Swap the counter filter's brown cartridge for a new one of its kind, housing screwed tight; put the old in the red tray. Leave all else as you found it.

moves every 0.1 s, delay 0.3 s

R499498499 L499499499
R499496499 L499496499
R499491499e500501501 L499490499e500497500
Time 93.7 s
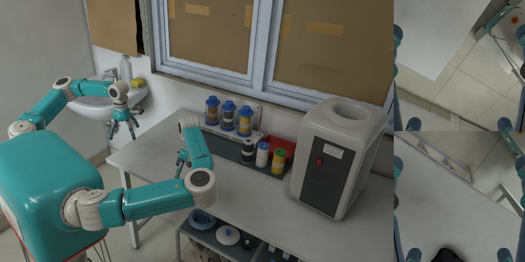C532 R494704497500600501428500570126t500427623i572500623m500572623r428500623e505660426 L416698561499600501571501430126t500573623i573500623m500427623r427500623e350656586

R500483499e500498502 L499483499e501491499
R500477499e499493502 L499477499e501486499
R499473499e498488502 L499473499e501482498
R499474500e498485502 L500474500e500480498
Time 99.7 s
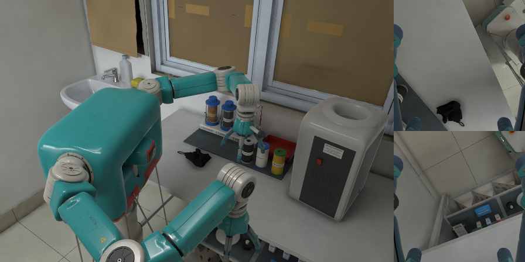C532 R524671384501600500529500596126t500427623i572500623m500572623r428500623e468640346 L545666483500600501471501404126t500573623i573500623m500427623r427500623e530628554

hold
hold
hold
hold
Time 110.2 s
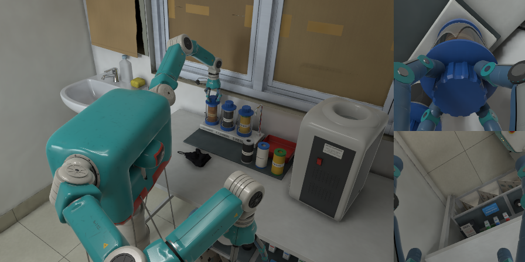C532 R527671380501600500532500595126t500427623i572500623m500572623r428500623e469640342 L522702654500600500416500555041t500528622i528500622m500474622r474500622e481612607

L498500500500485500500t500501500i501500500m500499500r499500500
Lt500502500i502500500m500498500r498500500
Lt500503500i502500500m500498500r497500500
Lt500504500i503500500m500497500r496500500
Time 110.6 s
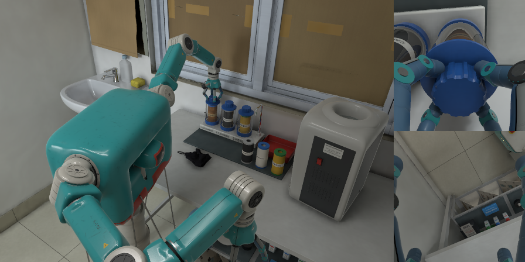C532 R527671380501600500532500595126t500427623i572500623m500572623r428500623e469640342 L522702654500600500401500484041t500528622i528500622m500474623r474500622e482611607

Li503500500
L499500500500501500500t500501500m500497500
L500500500500517500500i501500500e497503502
L500500501500540500500
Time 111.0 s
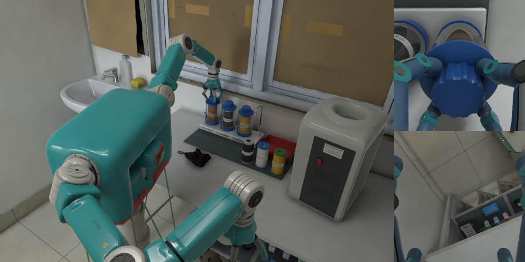C532 R527671380501600500532500595126t500427623i572500623m500572623r428500623e469640342 L522702654500600500402500481048t500532622i531500623m500470623r470500622e482611607

L500500501500554500500
L499499501501558500500
L500499500501558500500m500501500
L499499500501558500500
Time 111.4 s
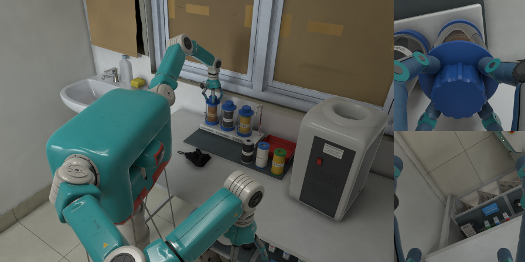C532 R527671380501600500532500595126t500427623i572500623m500572623r428500623e469640342 L522703654500600500400500509052t500533622i533500623m500468623r468500623e481612607

L499500500501558500500
L500499500501558500500
L500499501501558500500
L499500501501558499500e496502502
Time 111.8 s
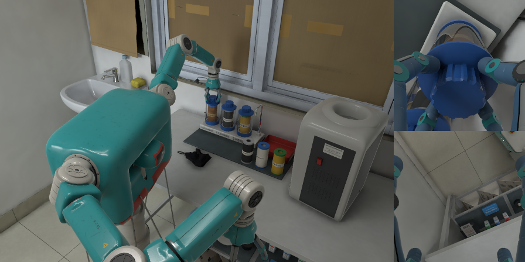C532 R527671380501600500532500595126t500427623i572500623m500572623r428500623e469640342 L522702654500600500442500581052t500533622i533500623m500468623r468500623e481612608

L499500500501558500500m500498500r498500500
L499500500501558500500
L499499501501558500500
L500499501501558499500
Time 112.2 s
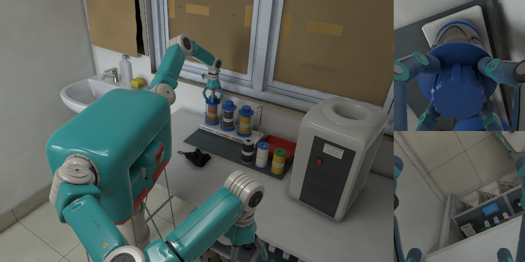C532 R527671380501600500532500595126t500427623i572500623m500572623r428500623e469640342 L522702654500600500524500597051t500533622i533500623m500468623r468500623e480612608

L500499501501558499500
L499499501501558500500
L499499500501558500500e496503502
L500499500501558500500i501500500
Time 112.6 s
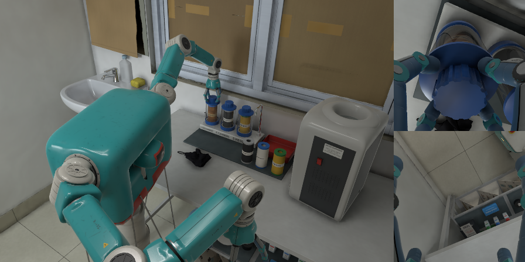C532 R527671380501600500532500595126t500427623i572500623m500572623r428500623e469640342 L522703654500600500589500545053t500533622i533500623m500466623r466500623e479613608

L499499500501558500500
L499499500501558500500t500501500m500499500
L500499500500558500500
L500499500500558500500t500500501i499500501m500501501r501500501
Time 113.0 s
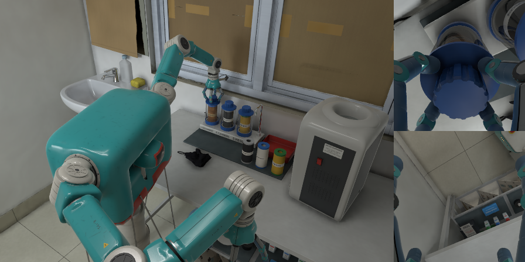C532 R527671380501600500532500595126t500427623i572500623m500572623r428500623e469640342 L522703654500600500592500462053t500533622i533500623m500466623r466500623e478614609

L500499500500540500500t500497501i496500501m500504501r504500501
hold
Lt500495500i495500500m500505500r505500500
L500500501500498500500t500495500i494500500m500506500r506500500
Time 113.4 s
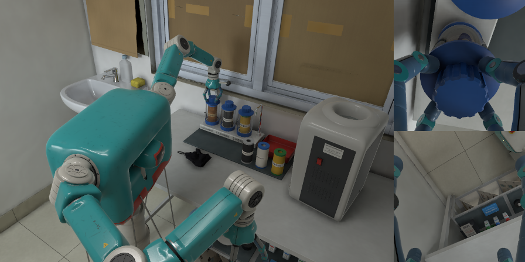C532 R527671380501600500532500595126t500427623i572500623m500572623r428500623e469640342 L522703654500600500531500405055t500533622i534500623m500466623r466500623e478614609

L500500501500482500500t500499500i494500500m500506500
L500500500500462500500i494500500m500506500r507500500e498501501
L500500500499449500500t500500499i498500499m500507499r507500499
L500501500499443499500m500507499r508500499
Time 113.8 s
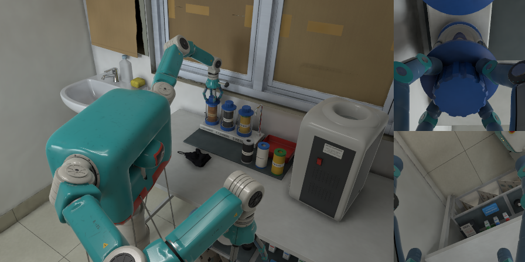C532 R527671380501600500532500595126t500427623i572500623m500572623r428500623e469640342 L522702654500600500519500402047t500530624i531500624m500470624r468500624e478614609

L500501500499441500500m500503499r508500499
L501501500499441500500t500499500m500502499
L501501500500441500500t500497499i495500498m500506498r507500497
L501501500500441499500t500485495i478500491m500523490r524500490
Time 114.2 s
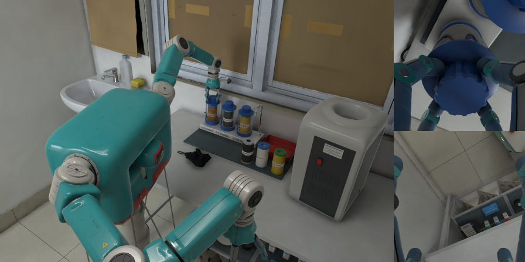C532 R527671380501600500532500595126t500427623i572500623m500572623r428500623e469640342 L522702654500600500576500435046t500532623i529500624m500472624r469500624e477614609

L501501501500441499500t500475489i465500481m500536479r537500479
L501501501500441500500t500471485i461500475m500542472r542500473
L501501501500441500500m500540473
L501501502500442500500
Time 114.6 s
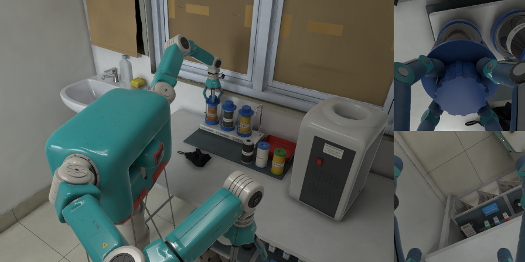C532 R527671380501600500532500595126t500427623i572500623m500572623r428500623e469640342 L521702654500600500599500515044t500531623i528500623m500473623r471500624e479613609

L501501502500441500500i463500476e500502500
L501501503500441500500r541500474
L501501503500441500500
L500501503500441500500
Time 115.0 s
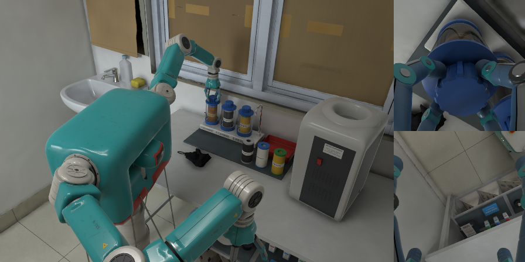C532 R527671380501600500532500595126t500427623i572500623m500572623r428500623e469640342 L521702653500600499554501584041t500529622i526500622m500475623r472500623e480612608

L500501503500441500500
L499501504499441500500
L499501504499441500500
L498501503499441501500
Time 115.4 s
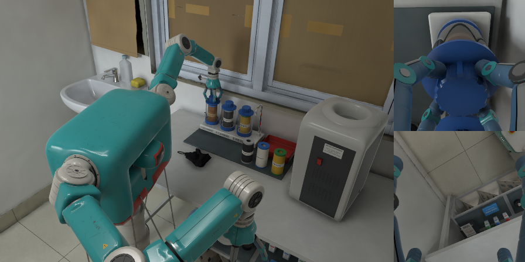C532 R527671379501600500532500595126t500427623i572500623m500572623r428500623e469640342 L522702653500600500472500596041t500529622i526500622m500475623r472500623e480612608

R499498502 L498501503499441501500
L498501503499442500500t500475488i465500480m500537477r538500478
L497501502499457500500t500488496i482500493m500519492r519500493
L497501502499479500500t500501500i500500501m500500501r500500501
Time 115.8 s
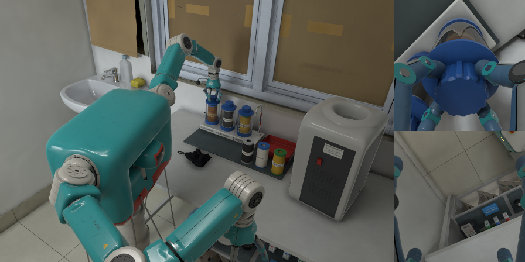C532 R527671379501600500532500595126t500427623i572500623m500572623r428500623e469640342 L522701653500600500409500541041t500529622i526500622m500475623r472500623e481611607

Lt500502500i501500500m500498500r498500500
Lt500502500i502500500m500497500r497500500
Lt500503500i503500499m500497499r496500500
Lt500505500i506500500m500492499r493500500
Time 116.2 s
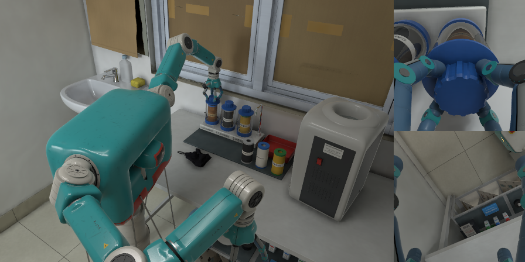C532 R527671380501600500532500595126t500427623i572500623m500572623r428500623e469640342 L523701654500600501401500483043t500530622i528500623m500474623r472500623e482611607

Lt500503500i506500500
Li506500501m500495500r495500500
L499500500500517500500i505500500r499500499
L499499500500540500500e496502502
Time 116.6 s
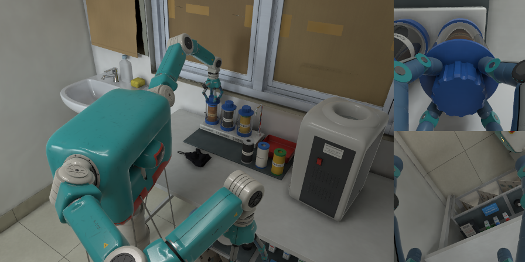C532 R527671380501600500532500595126t500427623i572500623m500572623r428500623e469640342 L522702654500600500402500482051t500534623i531500623m500470623r468500623e482611607

L500499500501554500500t500500501i502500500r501500500
L500498500501557500500i499500500
L499499501501558500500i498500500
L500499500501558500500
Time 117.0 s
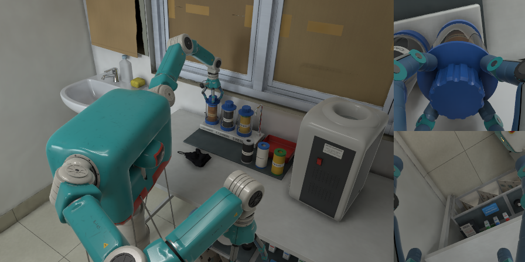C532 R527671380501600500532500595126t500427623i572500623m500572623r428500623e469640342 L522702654500600500400500510058t500535623i537500623m500465623r464500623e481611607

L500499500501558500500
L499498500501558500500
L499499501500558500500
L499499500500558500500e496503502
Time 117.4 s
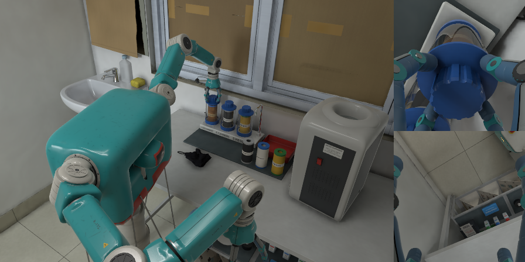C532 R527671380501600500532500595126t500427623i572500623m500572623r428500623e469640342 L522702654500600500442500582058t500535623i536500623m500465623r465500623e481612608

L500499500501558499500
L500499500501558499500
L499499501501557500500
L499499500501558500500
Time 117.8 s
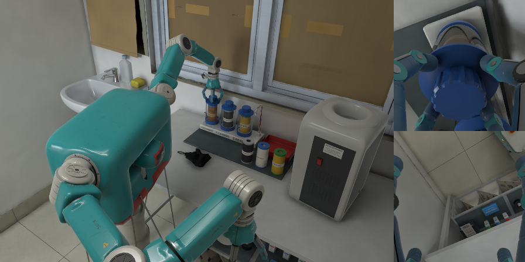C532 R527671380501600500532500595126t500427623i572500623m500572623r428500623e469640342 L522702654500600500524500597058t500535623i536500623m500465623r465500623e480612608

L500499500501558500500
L499498500501558500500
L499499500501558500500
L499499500501558500500e497503502
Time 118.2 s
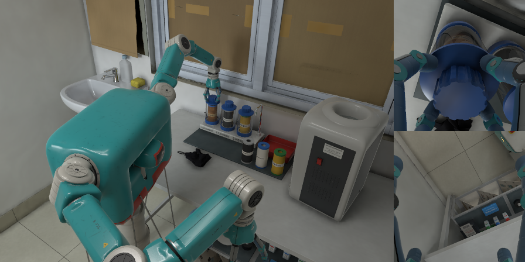C532 R527671380501600500532500595126t500427623i572500623m500572623r428500623e469640342 L522702654500600500589500545058t500535623i536500623m500465623r465500623e479613608

L500499500501558500500
L500499500500558500500
L499499501500557500500
L500499500501557500500t500497500i499500500m500501500r502500500
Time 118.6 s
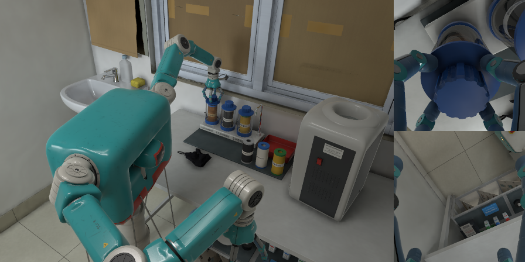C532 R527671380501600500532500595126t500427623i572500623m500572623r428500623e469640342 L522702654500600500592500461058t500535623i536500623m500465623r465500623e478613609

L500499500501540500500t500494500i496500500m500505500r505500500e495504502
Lr505500500
Lt500494500i496500500m500505500r505500500
L499499501500497500500t500499499i496500500m500505500r506500499
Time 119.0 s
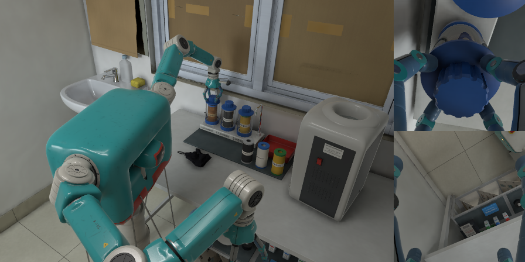C532 R527671380501600500532500595126t500427623i572500623m500572623r428500623e469640342 L522702654500600500531500405057t500535623i536500623m500465623r465500623e477614609

L500499501499482499500t500499499i496500500m500505500
L500499501499462499500i496500500m500505500r506500499
L500499500499449500500i496500500m500505500r505500500
L500500499499444500500t500499500i501500500m500505500r499500500
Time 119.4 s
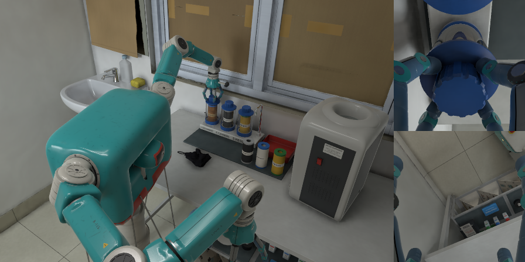C532 R527671380501600500532500595126t500427623i572500623m500572623r428500623e469640342 L522702654499600500519500402047t500531624i531500623m500470623r468500623e476615609

L500500500499443500500i501500500r499500500
L500500500499443500500m500506500
L501500500499442500500
L501500499499442500500m500507499
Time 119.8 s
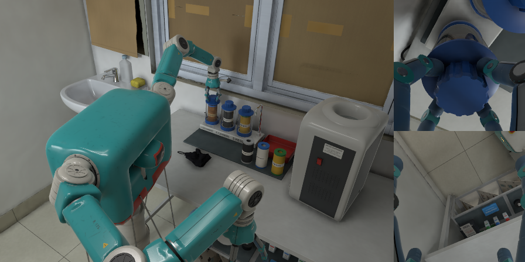C532 R527671380501600500532500595126t500427623i572500623m500572623r428500623e469640342 L522701654500600500576500435046t500532623i529500623m500473624r471500623e477614609

L501501500500442500500m500508499
L502501500500442499500t500491497i488500496m500515494r513500496
L502501500500442499500t500479492i473500488m500530484r529500487
L502501501499443499500t500471485i463500477m500542471r540500476e501501500
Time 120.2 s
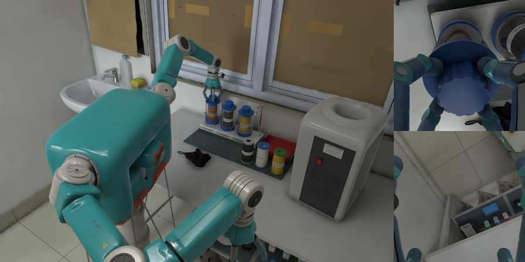C532 R527671380501600500532500595126t500427623i572500623m500572623r428500623e469640342 L521701654499600500599501515046t500532624i530500623m500473625r469500623e478613608

L502501502499443499500t500471485i465500479m500541471r540500475
L502501502500442500500i466500479m500540472
L502500503500442500500i467500480
L501500503500442500500m500540473
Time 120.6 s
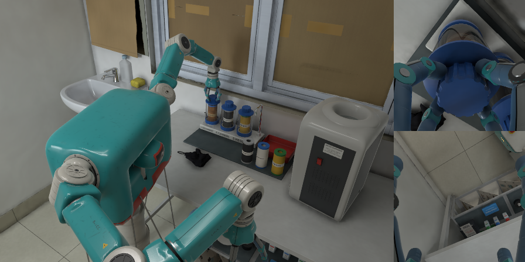C532 R527671380501600500532500595126t500427623i572500623m500572623r428500623e469640342 L521701654499600499553501585041t500530623i525500621m500475623r470500623e479612608

L501500504500442500500m500540472
L500500504500442500500
L500500504500442500500
L499500505500442501500e500502501
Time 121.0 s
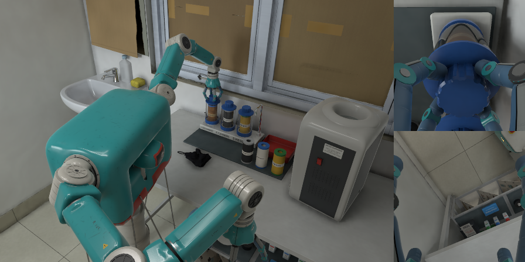C532 R527671380501600500532500595126t500427623i572500623m500572623r428500623e469640342 L522701653500600499471501596041t500529622i525500621m500475623r471500623e480611608

L498500505500442501500
L498501505500443500500t500475488i469500482m499537476r536500479
L497501504500459500500t500488496i485500494m499519492r518500494
L496501504500480500500t500501500i500500501m500500501r500500501
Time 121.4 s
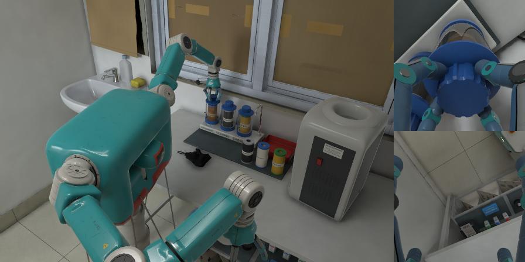C532 R527671380501600500532500595126t500427623i572500623m500572623r428500623e469640342 L522701653500600499408500540041t500529622i525500621m500475623r471500622e480611607

Lt500502500i501500500m500498500r498500500
L496501503t500503500i502500500m500497500r497500500
Lt500503500i502500499m500497499r496500499
Lt500504500i505500500m500492499r496500500
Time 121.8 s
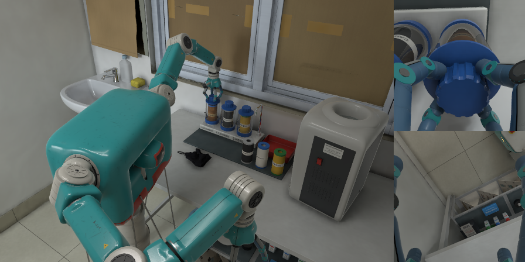C532 R527671380501600500532500595126t500427623i572500623m500572623r428500623e469640342 L523701653501600500402501482042t500530623i526500622m500475624r470500623e481611607

L498500501500501501500t500502500i506500500m500491499
L499500501500517501500i506500501m500492500
L500499501500540500500i503500501m500497500
L499498501501554500500m500500501
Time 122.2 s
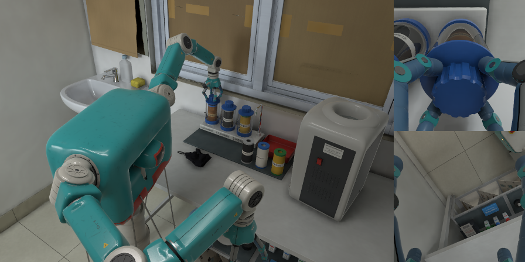C532 R527671380501600500532500595126t500427623i572500623m500572623r428500623e469640342 L522701654501600500402501481051t500534623i531500622m500470623r467500623e481611607

L499498500501558500500m500502500
L499499500501558500500
L500499500500558500500
L500499500500558500500
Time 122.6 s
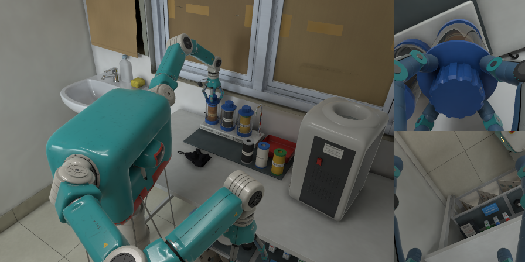C532 R527671380501600500532500595126t500427623i572500623m500572623r428500623e469640342 L522701654500600500405500530059t500535623i536500623m500463623r465500623e481611607

L500499500501558499500e495502502
L499499500501558499500
L499498500501558500500
L499499501501558500500
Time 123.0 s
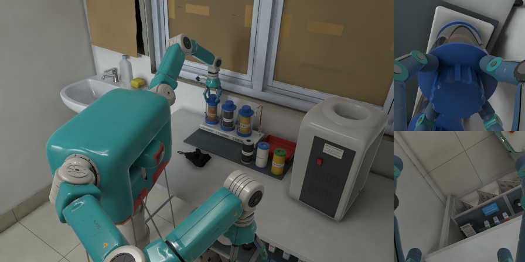C532 R527671380501600500532500595126t500427623i572500623m500572623r428500623e469640342 L522701654500600500461500592057t500535623i536500623m500465623r465500623e481611607

L500499500501558500500
L500499500501558500500
L499499500501558500500
L499499500500558500500
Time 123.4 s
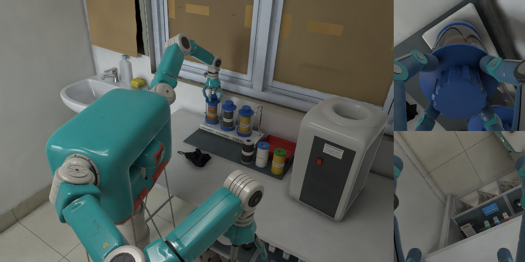C532 R527671380501600500532500595126t500427623i572500623m500572623r428500623e469640342 L522701654500600500544500590057t500535623i536500623m500465623r465500623e479612608

L500499500500558500500e496504502
L500499500501558500500
L500498500501558499500
L499498501501557500500
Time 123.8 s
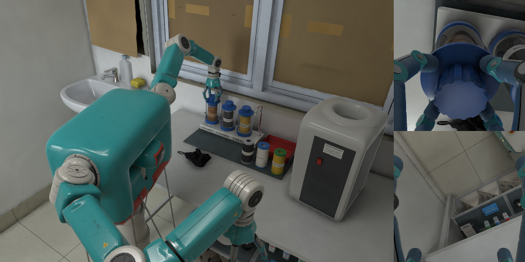C532 R527671380501600500532500595126t500427623i572500623m500572623r428500623e469640342 L522701654500600500597500525057t500535623i536500623m500465623r465500623e479612608

L499499501501557500500
L499499500501558500500
L499499500500557500500i498500500m500501500r501500500
L499499500500540500500t500496500i495500500m500505500r504500500
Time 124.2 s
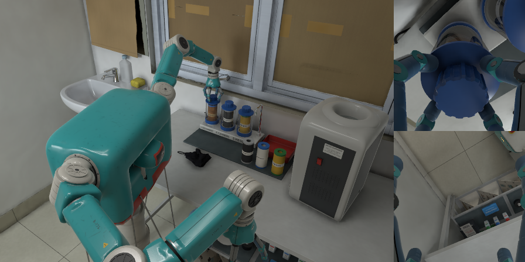C532 R527671380501600500532500595126t500427623i572500623m500572623r428500623e469640342 L522701654500600500582500443057t500535623i536500623m500465623r465500623e477613609

L500499500
Li495500500m500505500r504500500
L499498500500498500500t500496500i495500500m500505500r504500500
L499499500500482500500t500501500i495500500m500505500r504500500
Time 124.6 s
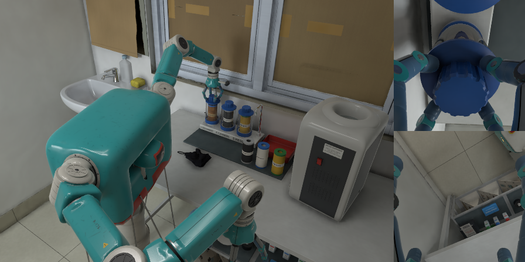C532 R527671380501600500532500595126t500427623i572500623m500572623r428500623e469640342 L522701654500600500520500402055t500534623i534500623m500466623r466500623e477614609

L499499501500462500500i499500500m500505500r504500500e500500500
L500499501499449500500m500505500r504500500
L500499500499444500500i501500500m500505500r499500500
L500499499499443500500t500498500i496500499m500503499r503500499
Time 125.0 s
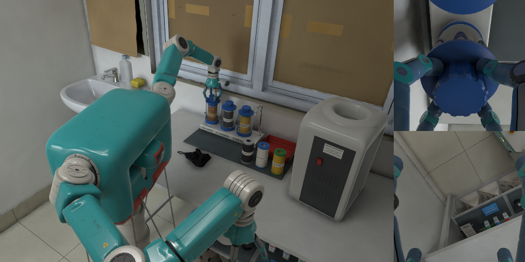C532 R527671380501600500532500595126t500427623i572500623m500572623r428500623e469640342 L522701654500600500528500404046t500531623i530500623m500472623r470500623e477613609

L501500499499442499500t500486496i480500492m500519492r520500492
L501500500499442499500t500475490i466500482m500532481r535500482
L501500500499442500500t500471486i462500476m500539474r540500475e500501500
L502499500500442500500i464500477m500537475r540500475
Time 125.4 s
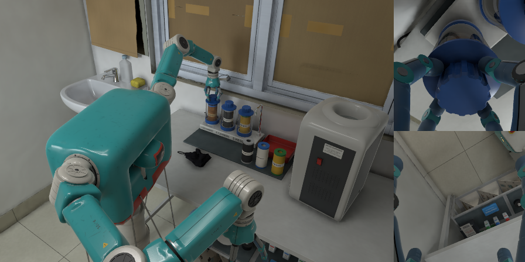C532 R527671380501600500532500595126t500427623i572500623m500572623r428500623e469640342 L521701654500600500588500453046t500533623i529500623m500474624r470500623e477613609

L502499501500442500500m500536476
L502499501500442499500
L502499502500442500500i465500478
L502499503500442500500
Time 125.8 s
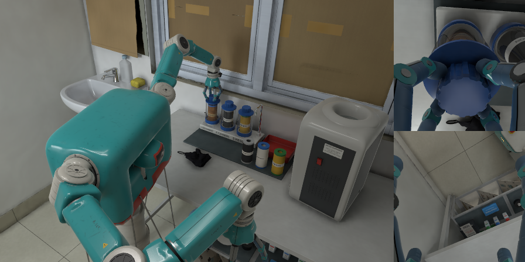C532 R527671380501600500532500595126t500427623i572500623m500572623r428500623e469640342 L521701654499600500593501536041t500530622i525500622m500476622r471500623e478613609

L502499503500442500500
L501499504500443500500
L501499505500442500500
L500499505500442500500
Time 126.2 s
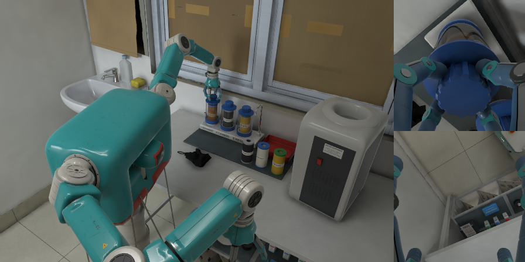C532 R527671380501600500532500595126t500427623i572500623m500572623r428500623e469640342 L521700653500600499533501594041t500530622i525500622m500476622r471500623e479611608

L499498505500442500500
L499498505499442500500t500473487m499536476r539500476e500501500
L498497505499442500500m499536476e499501501
L497496505499442500500m498536476
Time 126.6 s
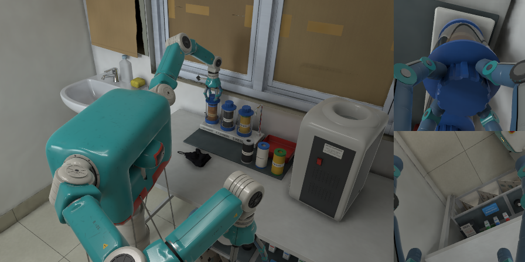C532 R527671379501600500532500595126t500427623i572500623m500572623r428500623e469640342 L522700653500600500451500587041t500530622i525500622m500476622r471500623e480611607

L497496505499442500500m498536476
L496496504500459500500m498536476
L496496504500482500500m498536476
Lm498536476
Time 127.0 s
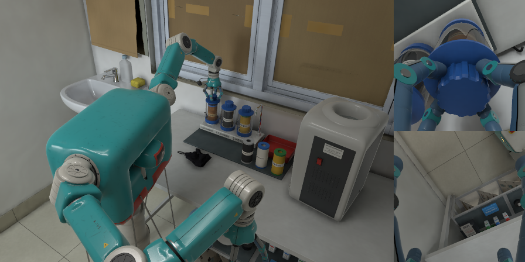C532 R527671380501600500532500595126t500427623i572500623m500572623r428500623e469640342 L523700653500600500402500520041t500530622i525500622m500476622r471500623e480610607

Lm498536476
L495496503500500500500m498536476
L495496503500488500500m498536476
L495496503500473500500m498536476
